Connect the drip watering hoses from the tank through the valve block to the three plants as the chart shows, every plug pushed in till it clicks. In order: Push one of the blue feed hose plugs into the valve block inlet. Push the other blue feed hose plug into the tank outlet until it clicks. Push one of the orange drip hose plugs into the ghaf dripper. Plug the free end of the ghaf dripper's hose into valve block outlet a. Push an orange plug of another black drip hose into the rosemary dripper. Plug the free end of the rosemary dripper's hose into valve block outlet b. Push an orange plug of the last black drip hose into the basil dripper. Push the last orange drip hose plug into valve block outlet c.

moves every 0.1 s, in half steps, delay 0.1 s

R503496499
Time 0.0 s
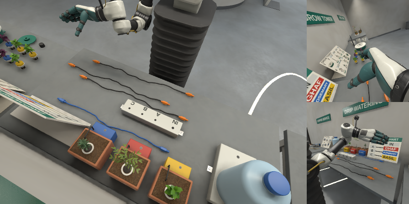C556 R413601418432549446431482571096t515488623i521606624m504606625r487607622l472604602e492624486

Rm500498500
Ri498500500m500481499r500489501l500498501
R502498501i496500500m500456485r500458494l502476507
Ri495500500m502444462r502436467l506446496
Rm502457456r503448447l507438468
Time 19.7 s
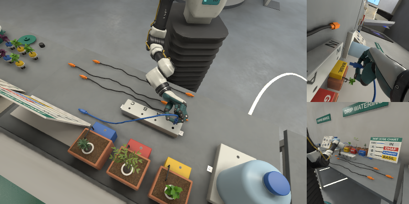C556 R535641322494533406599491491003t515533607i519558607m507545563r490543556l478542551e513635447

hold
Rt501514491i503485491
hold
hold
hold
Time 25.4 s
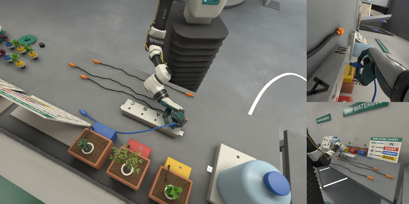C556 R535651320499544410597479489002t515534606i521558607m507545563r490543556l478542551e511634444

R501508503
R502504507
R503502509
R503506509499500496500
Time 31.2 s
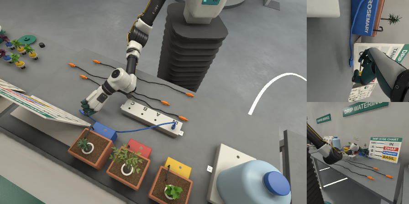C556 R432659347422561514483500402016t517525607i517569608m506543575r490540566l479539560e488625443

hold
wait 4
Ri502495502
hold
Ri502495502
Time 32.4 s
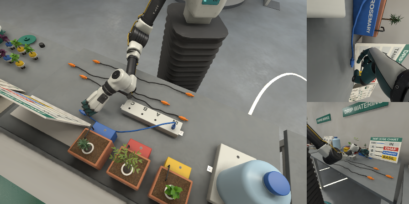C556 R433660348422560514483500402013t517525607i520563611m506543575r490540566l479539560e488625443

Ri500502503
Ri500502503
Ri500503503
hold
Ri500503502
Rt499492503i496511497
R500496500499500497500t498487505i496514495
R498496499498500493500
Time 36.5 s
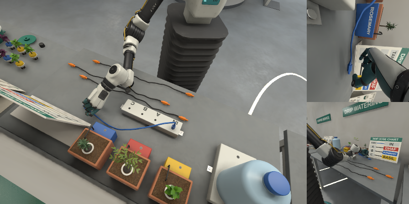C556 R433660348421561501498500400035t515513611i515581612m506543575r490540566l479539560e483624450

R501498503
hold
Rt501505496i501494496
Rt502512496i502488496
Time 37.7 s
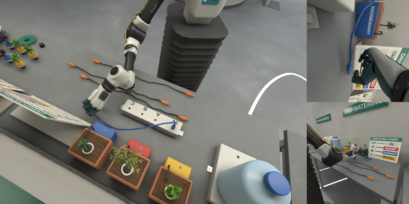C556 R433660348420560503496500400017t517524606i517569608m507543574r490541566l479539559e484624449

Rt501507498i501493498m500500498r500500498l500501498
Rt500497501i499504502m500500502r500500502l500500501
Rr500500501
hold
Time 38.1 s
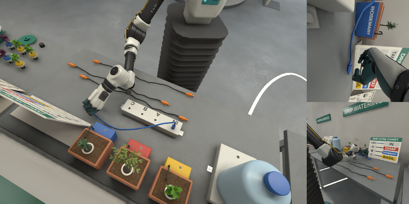C556 R433660348420560503496500400009t517529605i518563606m507543572r490540564l479539558e484624449

hold
hold
hold
R502496501500512500500
R501496498500528500500
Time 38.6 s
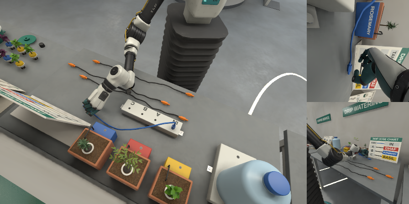C556 R433660348420560503496500400016t517525606i517568608m507543574r490540566l479539559e484624449

R500494494500542500500
R500494494502548501500
R500494494502552501500
R499496496499552502500
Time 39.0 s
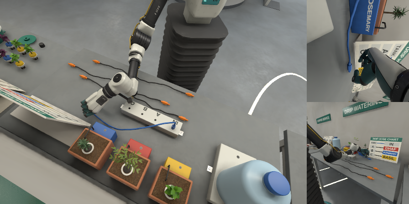C556 R433660348425561528465500406016t517525606i517568608m507543574r490540566l479539559e492625437

R501494498499548502500
R501494498500540500500
R500494500500526500500
R499494502500512500500
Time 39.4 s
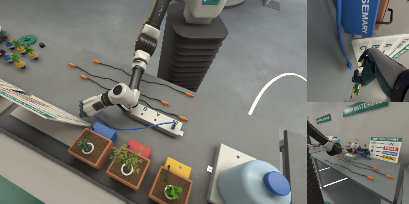C556 R433660348438561550437500422016t517525606i517568608m507543574r490540566l479539559e500620420

hold
hold
hold
hold
R491510510t500501500i500498499
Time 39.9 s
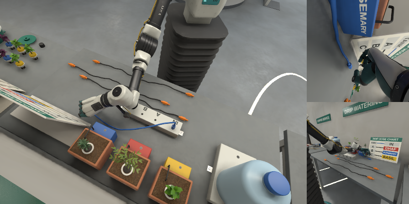C556 R432659348440560552435500424016t517525606i517568608m507543574r490540566l479539559e500618417

R479522518t501506498i501493497m500500498r500500498l500500499
R479532520t500503500i500497499m500500499r500501500l501500500
R487532513t501508498i501493498m500500497r500500498l500501498
R496526507t500499501i499503502m500500501r500500501l500500501
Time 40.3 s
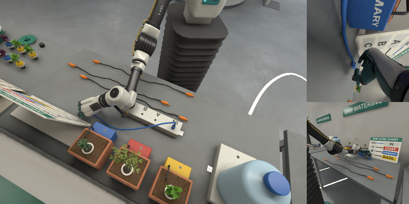C556 R429665351440560552435501424010t517529605i518564606m507543573r490540565l479539559e499618418

R501516503t500498501l500500501
R504506501
hold
hold
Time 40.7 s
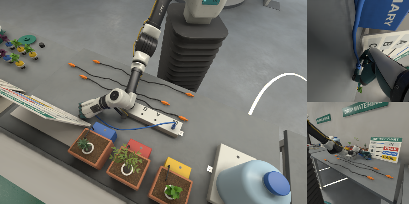C556 R428669351439560552435500424012t517528606i517567608m507543574r490540566l479539560e500617417

Rt500499501
Rt501504501i501495500
hold
Rt501504500i501495500
Ri501495500
Ri500495500
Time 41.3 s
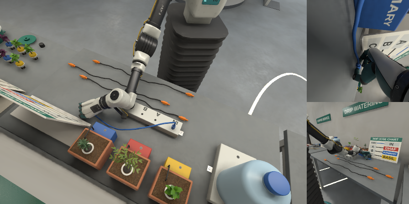C556 R429669351439560552435500424007t517531607i518563608m507543574r490540566l479539560e500617417

Rt501504497i501493496m500500499r500500499l500500499
Rt501512493i502487492m500500497r500500497l501500497
Rt503519490i504483488
R501496503t502517491i503484490m500500497r500500497
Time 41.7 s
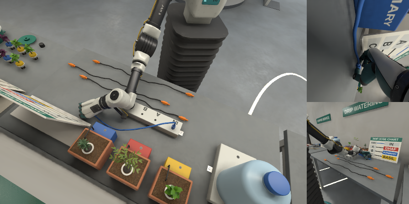C556 R428669351439560552435500424005t517532606i518560608m507543574r490540565l479539559e500617417

R501488503t502518491i504482490m500500497r500500497l501500497
R503476503t502518491m500500497
R504460506499502502500t502516492i503483490m500500497r500500497
R512450508497504501500t501511495i503487492m500500497r500500497l500500498
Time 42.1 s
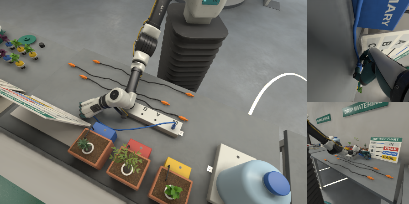C556 R429667351439560552435500424002t518534605i518559608m507543569r490540561l479539555e499618418

R534452520482510496500t500506497i502491495m500500497l500500498
R561460533466518493500m500500497r500501497l500500498
R579468543459522491500t500508497i499490495m500500497l500501498
R585472547457524490500t501510495i501488493m500501498
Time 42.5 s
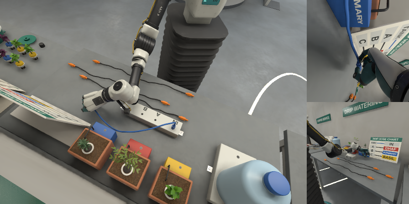C556 R435659354444568548430492429002t518534605i519559608m507544565r491540558l479539553e498623427

R589474548455526489500t501512494i502486492r499501499
R589474548455526489500t501514493i503485490m500501499l500501500
R587476548455526489500t501516492i502483489r499502499
R588476546457526490500t503517491i498483488l500501500
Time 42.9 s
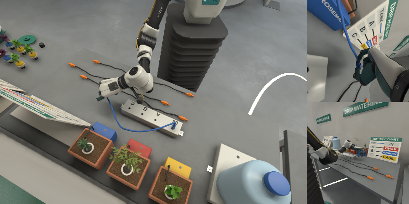C556 R454654364457585531418478447002t517534605i524558608m507544563r490541556l479540551e500630441

R586478545457526490500
R580480543461524491500t505517492i503482487
R561484533471518492500t503517491i503485490
R540488520480512496500
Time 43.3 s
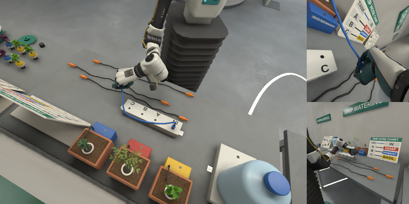C556 R472650372467594509409471470000t518538604i519553606m507546561r490543556l478541551e509635452

R522494509488506498500
R511496506t501514492i503488493l500501499
R506498502498502499500t500513493i502490494
Ri502489493
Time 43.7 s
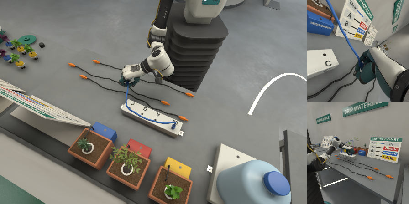C556 R477649375470595501407471478000t519540605i520550606m507546560r490543556l478542551e514637456

Rt501514491i503488492
R502496501
Rt501515491
hold
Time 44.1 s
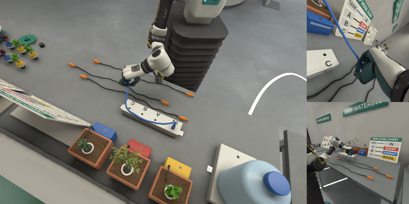C556 R477649375470595501407471479000t519540606i519550607m507545561r490543556l478542550e515637456

hold
Ri503487491
hold
hold
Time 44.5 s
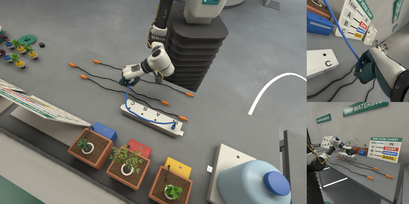C556 R477649375470595501407471479000t519540606i519550607m507545561r490543556l478542550e514637456

R489498494511490504500
R476498490522478509500
R463498484532468513500
R458500482537464514500
R456504481539462515500
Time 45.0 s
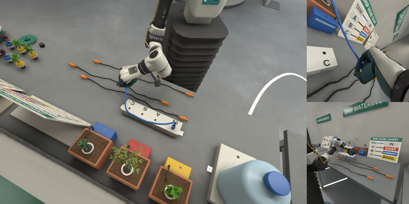C556 R472649373464593510412470462000t519540606i519550607m507545561r490543556l478542550e510636454

R454508485537462516500t501516490i503486490
R452516486539462517500t502518488i504485488
R447524487541464518500t502520486i504483486
R447530489541466518500t502521485
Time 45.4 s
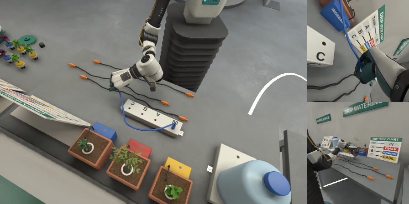C556 R461652370449583524431476432000t519540607i519550608m507545561r490543556l478542550e501633454

R446536491539466517500i504482485
R449540494537466514500
R454538493535468514500
R470534496522478509500
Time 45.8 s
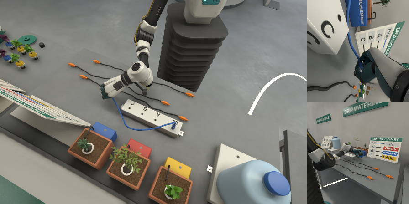C556 R450658368434569531449490414000t519541607i520550608m507545561r490543556l478542550e495631454

R484530499511490506500
R494526500
R500524500t502517489i504485489m500500501
R502514501t501515490i503487490
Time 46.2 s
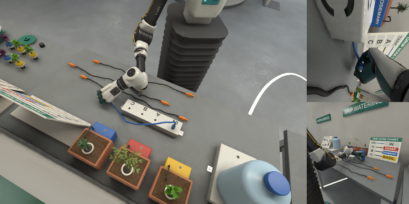C556 R444666367426560532461501408000t519541607i520550608m507545561r490543556l478542550e495631453

hold
hold
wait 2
R503496499
R501496498
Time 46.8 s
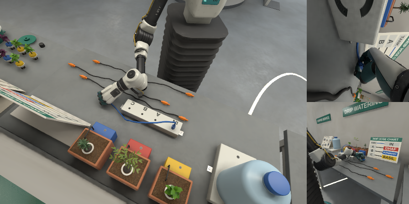C556 R444668367427560531461500408000t518541607i519550608m507546561r490543556l478542550e495631454

hold
hold
hold
Rt501513492i502489492m500500502r500500501l501499501
Rt500502497i501500497m500500504r500499504l501498503
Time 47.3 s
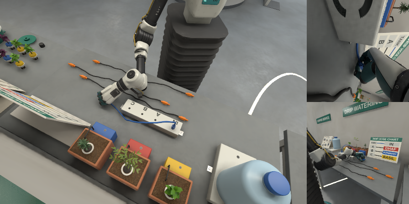C556 R444668367427560531461500408000t518541607i519550608m507546561r490543556l478542550e495631453

Rt499490500i498514499m500498508r500498509l501499505
Rt499485501i498518500m500498511r500499506l501498505
Rt499484502i498517500m500498511l500499503
Rt499491501i498509499m499500508r500500502
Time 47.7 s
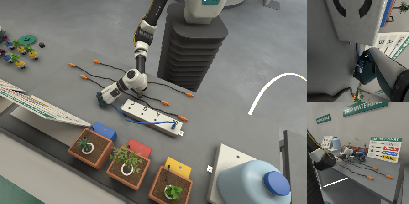C556 R444668367427560531461500408005t518533606i518562608m507544568r490541563l479540555e495631453

Rt500497499i499502500m500500503r500500502l500500502
Rt500500499
R502490501i500498500r500500502
R504480499r500499501l500500502
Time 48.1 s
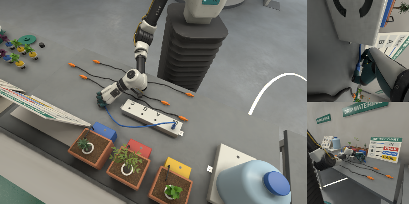C556 R444668367427560531461500408017t517525607i517570608m506543575r490541565l478540558e495631453

R509470497
R519464494
R524466491
R521474492
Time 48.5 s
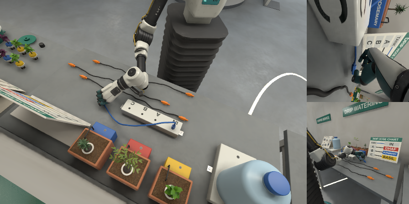C556 R445663366427560531461500408016t517525607i517569607m507543575r490540566l478540559e495631453

R514484496
R507492498
hold
hold
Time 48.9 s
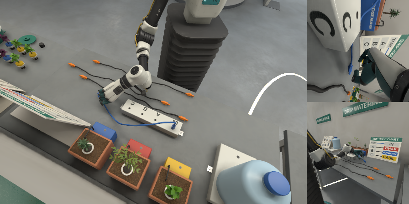C556 R448660365427560531461500408016t517525607i517569607m507543575r490540566l478540559e497631452

hold
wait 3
R498496499499510497500
R494496500498524493500
R490496499497536491500
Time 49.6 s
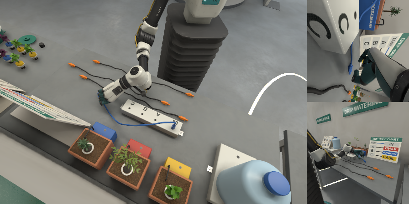C556 R448660365429561534457500410016t517525607i517569607m507543575r490540566l478540559e497631450

R488496498497542491500
R486496498497546489500
R486494498497546489500
R488494498499540489500
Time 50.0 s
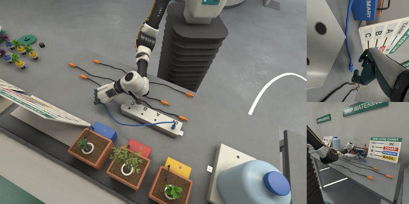C556 R446660365448567553431503428016t517525607i517569607m507543575r490540566l478540559e499628438

R489496501499534491500
R493496502497524495500
R497496501499512497500
hold
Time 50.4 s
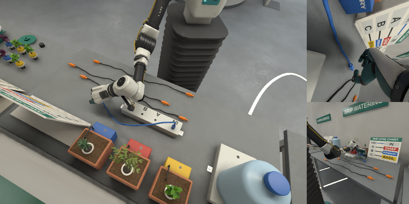C556 R444660365464570561417507444016t517525607i517569607m507543575r490540566l478540559e498624428

hold
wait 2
R493506515t500502499i500498499
R486518525t500507498i501494498m500500497r500500498l501500499
R485528527t500502499i500498499m500500499r501500500l501500500
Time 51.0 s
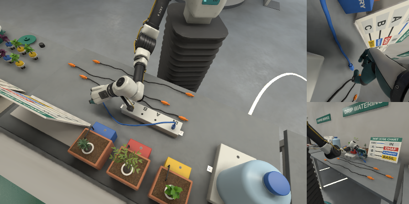C556 R444661366465571562417507445016t517525607i517569607m507543575r490540566l478540559e498624428

R492530516t500507498i501493498m500500497r500500498l501500498
R499526508t500500501i500499500m500500501r500500501l500499500
R501514503t501505498i501494498m500500498r500501498l500500498
R502504501t500496501i499504502m500500502r500500501l500500501
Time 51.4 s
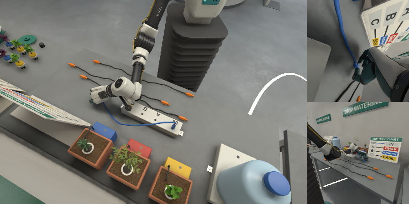C556 R441668370465570562417507445006t517531605i518562605m507543572r490540565l479539558e497625431

Rt500496501r500500501
Ri499505503
Ri500502501l500500501
Rt500504500i501495500
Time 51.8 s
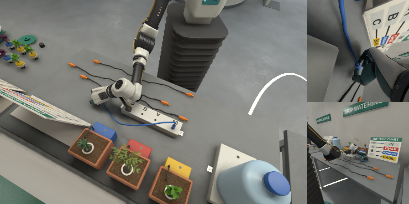C556 R441669370465570562417507445012t517528606i517566608m507543574r490540566l479539559e497625431

hold
hold
Rt500503500i500495500
Rt500501500i499500500
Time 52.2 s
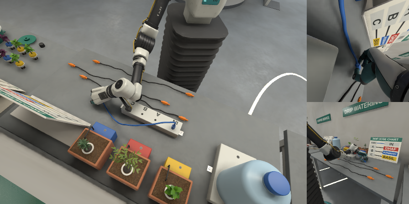C556 R441669370465570562417507445006t518531606i518562608m507543574r490540566l478539560e497625431

Rt500502498i500495497m500500499r500500499l501500499
Rt501508495i502491494m500500497r500500497l501500497
Rt502512494i503487493
Rt501512494m500500497r500500497
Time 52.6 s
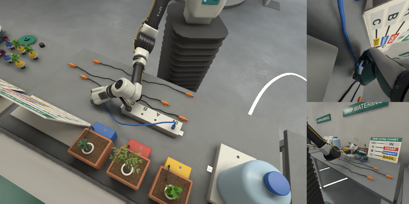C556 R441668370465570562417507445004t518532606i518560606m507543572r490540564l479539558e497625431

R502490501t500509496i501491497m500500497r500500497l500500498
R502480501t499506497i499494498m500500497l501500498
R501466503t500506497m500500497r500500497l501501498
R503454503498500499500m500500497r500500497l500501498
